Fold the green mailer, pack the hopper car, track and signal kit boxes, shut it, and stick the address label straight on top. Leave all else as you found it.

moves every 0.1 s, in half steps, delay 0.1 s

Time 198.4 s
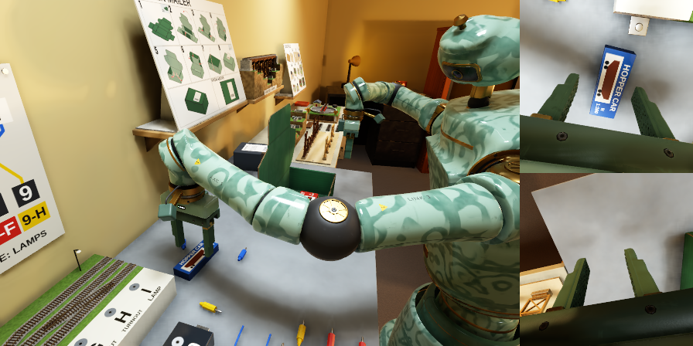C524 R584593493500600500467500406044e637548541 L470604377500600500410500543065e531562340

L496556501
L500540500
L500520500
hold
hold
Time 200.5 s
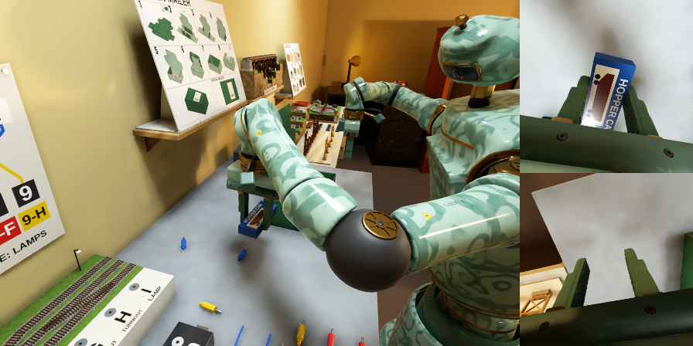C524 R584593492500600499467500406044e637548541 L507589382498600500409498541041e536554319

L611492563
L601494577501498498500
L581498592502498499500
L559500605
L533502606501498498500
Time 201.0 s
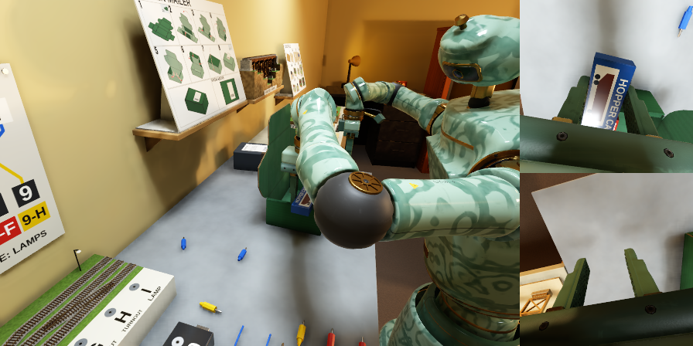C524 R584593492500600500467500406044e637548541 L534588400499600500408499538041e533547330

L518502602
L509502596502498501500e497506595
L507504587
L506504578502498501500
L505502566502498501500
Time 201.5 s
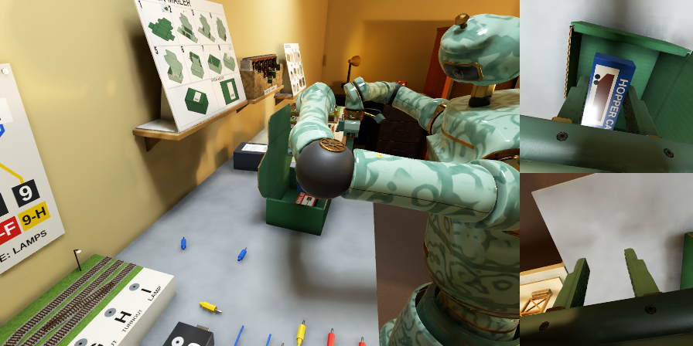C524 R584593492500600500467500406044e637547541 L538589426500600499407501537041e531545356

L504500538
L503500513
hold
L500500500
L500504500
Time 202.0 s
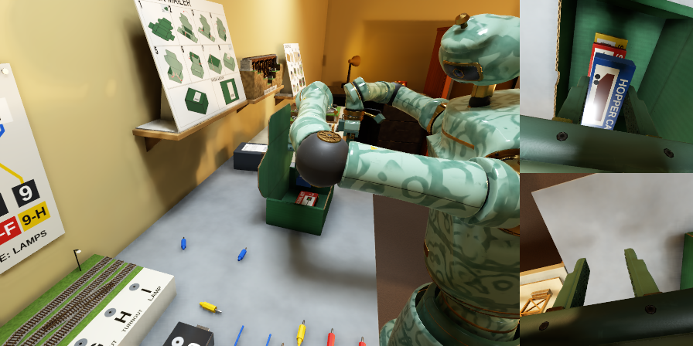C524 R584593492500600500467500406044e637547541 L539589435500600500407500536041e532546365

L501524498
L501548496
L501562496
L502562499
L502546499
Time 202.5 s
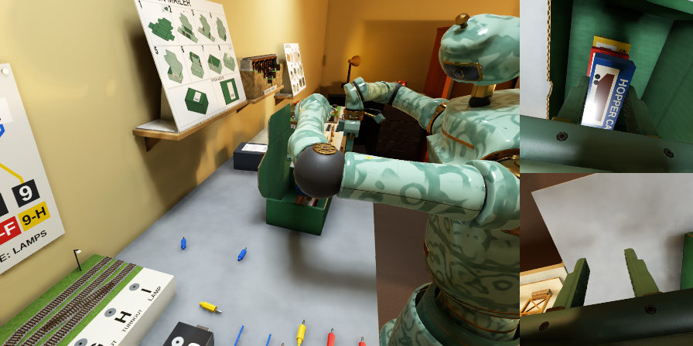C524 R584593492500600499467500406044e637547541 L539598435500600500407500536041e531552364

L502530501502500501514e499532496
L502514501
L500504500500500500500
hold
L502494499
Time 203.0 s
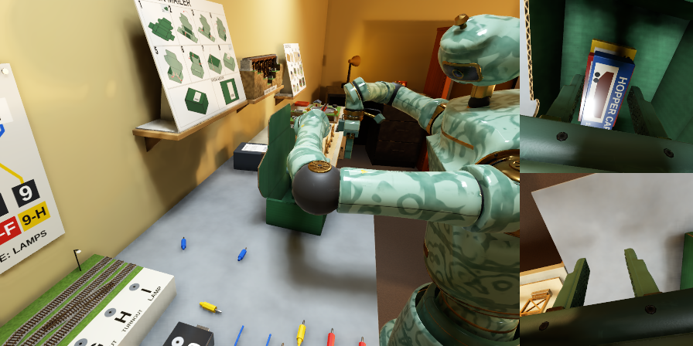C524 R584593492500600499467500406044e637547541 L539606435500600500407500536055e531559364

L502466499
L502434499
L507422489
L515426477
L520442466
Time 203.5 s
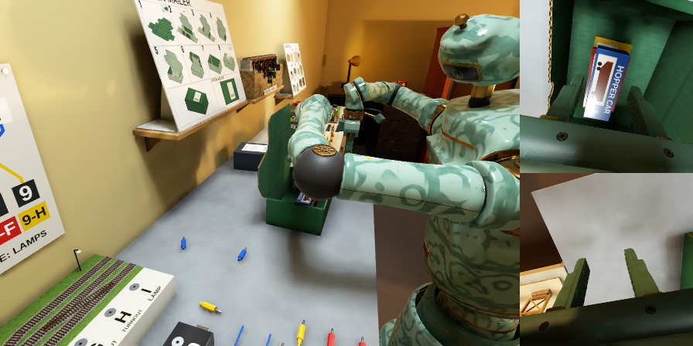C524 R584593493500600499467500406044e637547541 L540595434500600500407500536055e531550363

L523458461
L516478473
hold
hold
hold
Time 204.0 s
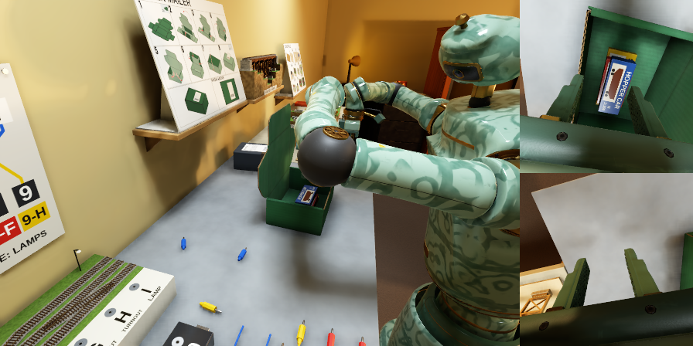C524 R584593492500600499467500406044e637547541 L544585427500600500407500536055e531541357

L502498499
R502490499e502492499 L502490499e505484497
R502478499e505478497 L502476499e512460495
R504464499501500502500e508464494 L503462497e519440493
R504452499e508456492 L505452497499500502500e522430494
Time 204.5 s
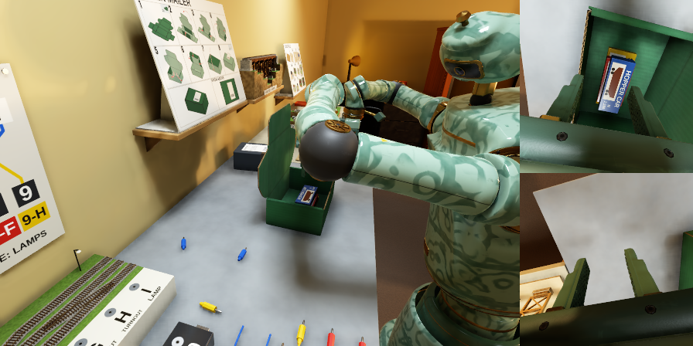C524 R584591492500600499467500406044e637545541 L544583427500600500407500536055e533537357

R502444499e508448492 L502444499e524428494
R501450498e506450491 L502448501e522438496
R501454498e506452491 L500454500e520444495
R500456500e508454492 L500458500e518450496
R500454500e508450492 L501454498e518448496
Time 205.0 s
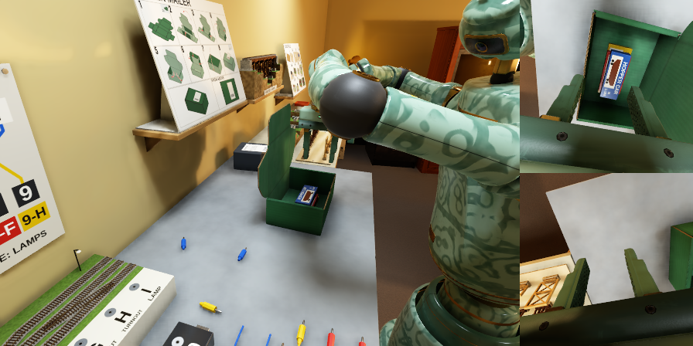C524 R584578492500600500467500406044e639533539 L544570427499600500407499536055e539520356

R501462498e506458493 L501460498e516456496
R501460498e506458493 L500460500e515456498
R500462500e508460494 L500464500e515460500
R502460501e508456494 L502462501e515458498
R500460500e506456493 L502460501e515458498
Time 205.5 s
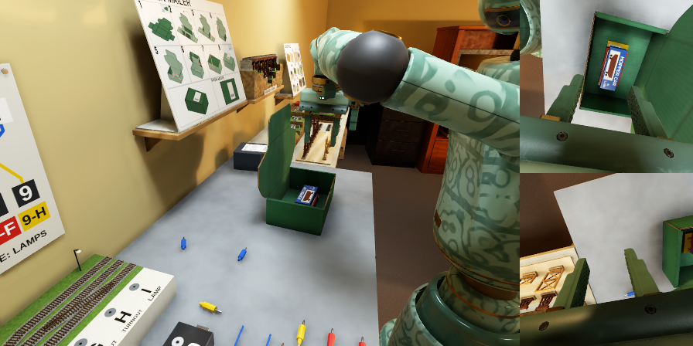C524 R584567492500600500467500406044e641521537 L544559427499600500407500536055e543508355

R500460500e504456493 L500460500e515458500
R500464500e504460493 L498464499e513462499
R500472500e504464495 L498472499e508466500
R498482499498500499500e504470495 L500482500501500498500e508474500
hold
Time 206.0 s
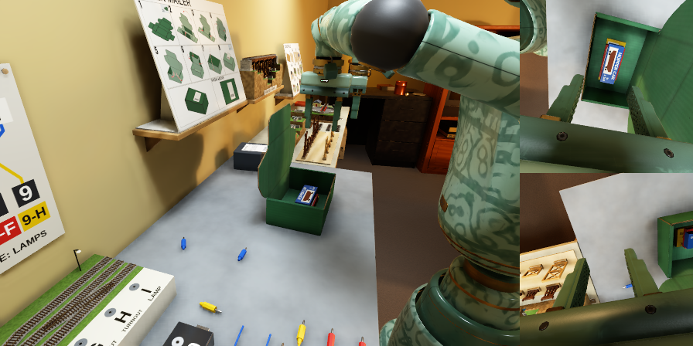C524 R584558493500600500467500406044e642510535 L544550427499600500407499536055e547497355

L500500500
hold
hold
hold
R464498486499472502500 L465494470502500499489
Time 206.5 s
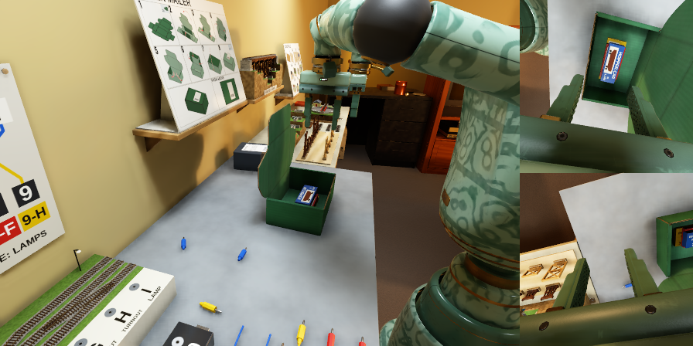C524 R584557493500600499467499406044e643508535 L544550427500600500407500535055e547496356

R426500476498444501500 L425496442505500497500
R405498468495432503500 L406504427507498496500
R406494470495434505500 L410512434507500496500
R412486480496434505500 L412522457507500496500
R412480487496432507500 L412534480505500497500
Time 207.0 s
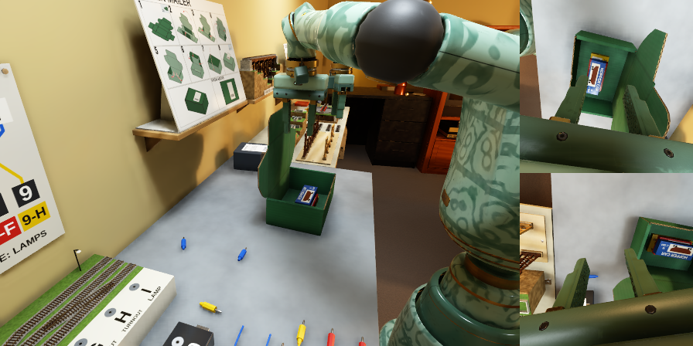C524 R566557487500600496511496401044e626510529 L526550414503600505406501535044e545501343

R409480490496432507500 L419540494505498497500
R409484492495432509500 L434536499507498498500
R419502493495434509500 L465520501
R432520492497434512500 L489504501502500501500
R444530493497432512500
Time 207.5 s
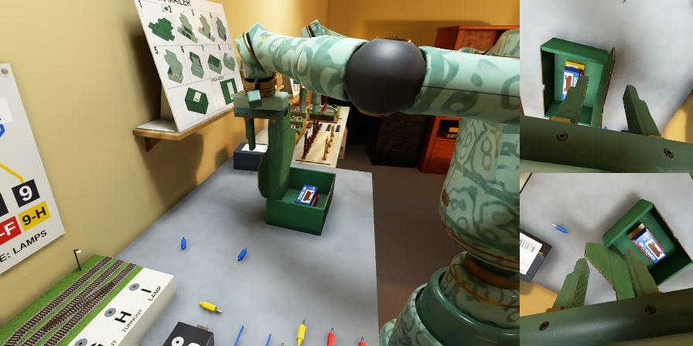C524 R543554484500600491567493426044e609514517 L507559411507599510406503535044e543510346

R455530496497436512500 L503498503
R476518498500460508500
R492506500
R500498500
hold
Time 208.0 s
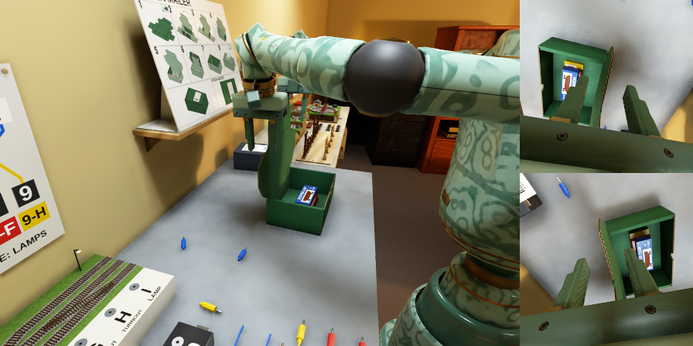C524 R534560483498599488592497460044e602522511 L507559412506599510406502535044e543510346

hold
hold
R502524499499490502496 L501524502501502502496
R502548499501482504489 L503550505501506502489
R502560499501486502500e504550499 L501564504
